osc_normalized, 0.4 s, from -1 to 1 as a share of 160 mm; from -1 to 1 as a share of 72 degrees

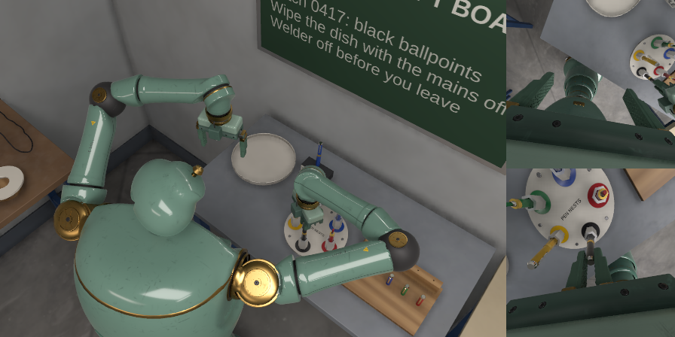R 371 -268 999, 0 0 -100, -75 -67 1, 12. L 412 -1 1201, 0 0 -100, 0 -100 0, 110. Base. Camera -318 -401 2166, 56 24 -79, 36 -93 -3

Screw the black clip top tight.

[0.004, -0.002, -0.001, -0.002, -0.002, -0.003, 0.59, 0.000, 0.000, 0.000, 0.000, 0.000, 0.000, -1.00, 0.000, 0.000, 0.000]
